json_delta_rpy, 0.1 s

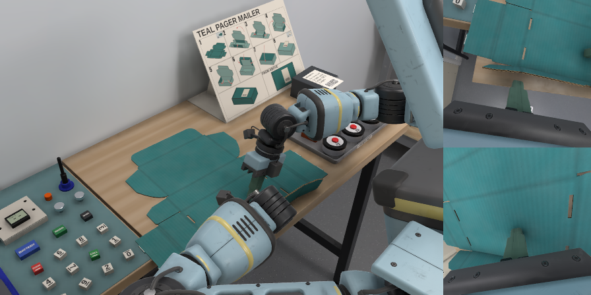R 524 3 15, 3 35 -94, -2 -94 -35, 0. L 418 184 47, 42 -3 -90, -8 -100 -1, 0. Base. Camera 0 658 824, 55 -56 -62, -71 -70 1

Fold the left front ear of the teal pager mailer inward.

{"left": {"position": {"x": 7.7, "y": 12.6, "z": -7.4}, "rotation": {"roll": -0.2, "pitch": 0.5, "yaw": 0.0}}}
